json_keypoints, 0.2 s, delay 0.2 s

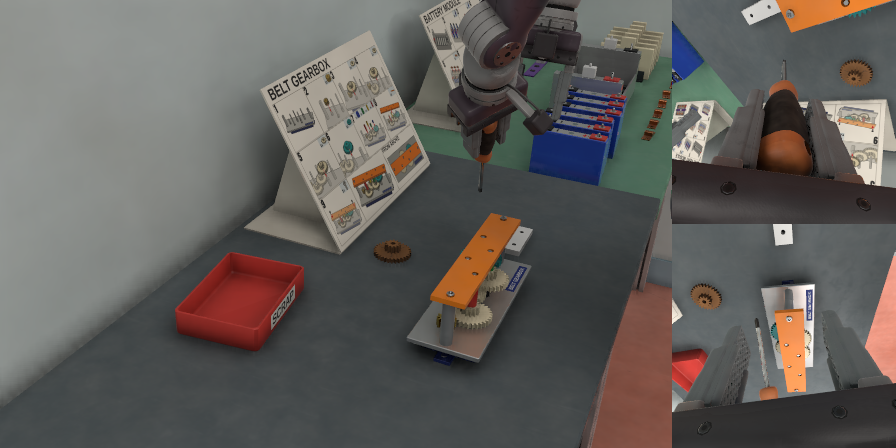R 381 -172 1106, 2 26 -97, -100 -8 -4, 60. L 411 -8 1105, 13 -56 -82, 62 69 -37, 33. Base. Camera 127 1055 1541, 38 -79 -47, -90 -45 2
{"right": {"points": [378.5, -203.1, 1221.6, 421.0, -169.0, 1107.4, 341.3, -175.5, 1103.9]}, "left": {"points": [395.3, 58.6, 1203.4, 427.1, 10.2, 1095.0, 394.2, -26.5, 1114.8]}, "base": [0.0, 0.0, 0.000]}

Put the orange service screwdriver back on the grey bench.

{"right": {"points": [407.5, -153.9, 1221.1, 452.4, -79.9, 1128.8, 373.6, -89.2, 1117.8]}, "left": {"points": [394.7, 89.3, 1184.2, 418.5, 18.9, 1087.7, 415.8, -10.4, 1117.5]}, "base": [0.1, -0.1, 0.000]}
